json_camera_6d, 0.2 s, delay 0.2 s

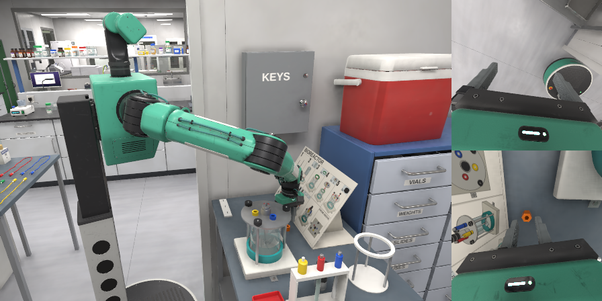R 261 289 1177, 2 94 33, -93 14 -35, 32. L -273 -62 1926, 2 94 34, 44 30 -84, 110. Base. Camera 736, -2 -94 -35
{"right": {"position": [0.261, 0.289, 1.177], "rotation": [0.379, 0.301, -0.875, -0.925, 0.143, -0.352], "gripper": 0.032}, "left": {"position": [-0.273, -0.062, 1.926], "rotation": [0.897, -0.167, 0.409, 0.441, 0.302, -0.845], "gripper": 0.110}, "base": [0.000, 0.000, 0.000]}

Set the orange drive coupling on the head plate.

{"right": {"position": [0.260, 0.299, 1.179], "rotation": [0.603, 0.253, -0.757, -0.798, 0.216, -0.563], "gripper": 0.032}, "left": {"position": [-0.272, -0.062, 1.925], "rotation": [0.897, -0.166, 0.409, 0.442, 0.304, -0.844], "gripper": 0.110}, "base": [0.000, 0.000, 0.000]}
